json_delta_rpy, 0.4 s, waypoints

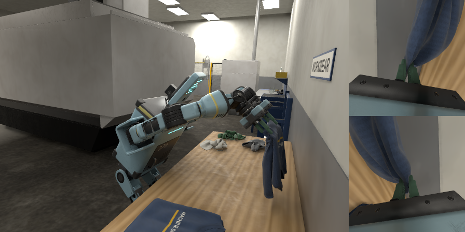R 718 -104 1180, 75 -1 -66, 66 1 75, 11. L 713 97 1185, 75 1 -66, -66 0 -75, 7. Base. Camera 868 -1139 1449, -52 83 -20, 85 53 2

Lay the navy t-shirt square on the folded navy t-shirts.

{"right": {"position": {"x": -0.8, "y": -0.4, "z": 0.7}, "rotation": {"roll": -0.1, "pitch": -0.2, "yaw": 0.1}, "grip": 0.06}, "left": {"position": {"x": -0.8, "y": -0.3, "z": 0.8}, "rotation": {"roll": -0.1, "pitch": -0.1, "yaw": 0.1}, "grip": 0.04}, "base": {"forward": -7.9, "left": -37.7, "turn_left": 0.5}}
